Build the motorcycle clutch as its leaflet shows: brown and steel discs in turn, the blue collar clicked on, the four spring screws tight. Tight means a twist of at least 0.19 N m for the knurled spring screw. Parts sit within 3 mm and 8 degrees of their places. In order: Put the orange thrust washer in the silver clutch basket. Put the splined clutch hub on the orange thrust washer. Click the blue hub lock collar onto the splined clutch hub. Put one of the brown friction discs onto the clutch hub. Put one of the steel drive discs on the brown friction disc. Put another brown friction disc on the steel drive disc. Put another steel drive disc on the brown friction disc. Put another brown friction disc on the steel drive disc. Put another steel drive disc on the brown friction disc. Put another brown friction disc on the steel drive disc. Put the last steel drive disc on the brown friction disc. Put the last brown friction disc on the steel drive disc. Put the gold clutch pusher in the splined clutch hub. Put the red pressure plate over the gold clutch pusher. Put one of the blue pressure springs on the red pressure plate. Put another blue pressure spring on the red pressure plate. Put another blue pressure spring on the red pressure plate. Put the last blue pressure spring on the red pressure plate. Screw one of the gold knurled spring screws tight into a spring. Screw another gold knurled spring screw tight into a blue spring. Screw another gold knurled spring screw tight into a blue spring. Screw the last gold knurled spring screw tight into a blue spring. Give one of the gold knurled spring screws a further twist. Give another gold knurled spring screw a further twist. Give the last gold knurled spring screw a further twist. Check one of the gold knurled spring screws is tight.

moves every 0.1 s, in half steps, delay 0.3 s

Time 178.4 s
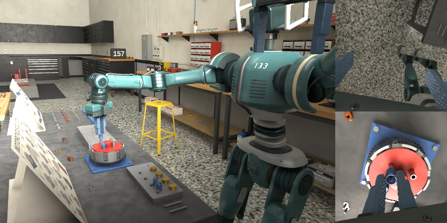C513 R428589513500600500553500585017e486540562 L549502368500600500454500589110e613473396

R500522500
R500528500
R500526500
R500520500
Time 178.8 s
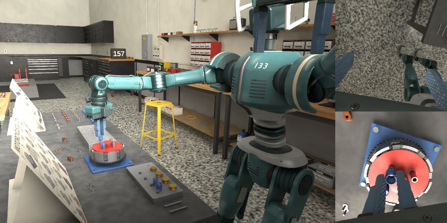C513 R428592513500600500553500585017e486541561 L549502368500600500454500589110e613473396

hold
R500504500
hold
hold
